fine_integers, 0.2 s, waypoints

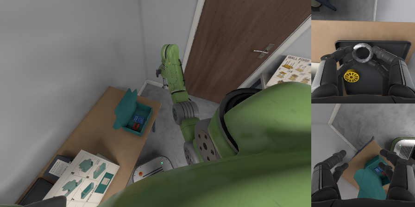R 581 -298 286, 21 0 -98, -98 0 -21, 80, tips 19 -48 147, 18 48 146, -18 48 146, -18 -48 146. L 133 730 35, 0 1 -100, 72 70 0, 43, tips 19 28 146, 18 -31 146, -18 -23 146, -18 21 146. Base. Camera 96 -24 867, 48 -22 -85, -41 -91 0
58128,-29777,28627,-21134,21080,-2247,8030,1876,-4800,14687,1842,4829,14648,-1842,4828,14613,-1842,-4797,14634,13349,73048,3455,-12171,-28868,-121,4273,1909,2820,14637,1842,-3053,14646,-1842,-2333,14564,-1842,2111,14567,0,0,0

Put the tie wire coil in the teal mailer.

58112,-29861,28602,-21119,21068,-2239,7995,1902,-4730,14711,1842,4755,14648,-1842,4817,14610,-1842,-4811,14638,13343,72939,6238,-12171,-28875,-101,2771,1797,1924,14383,1842,-1629,14330,-1842,-1535,14315,-1842,1213,14318,6,-4,-2
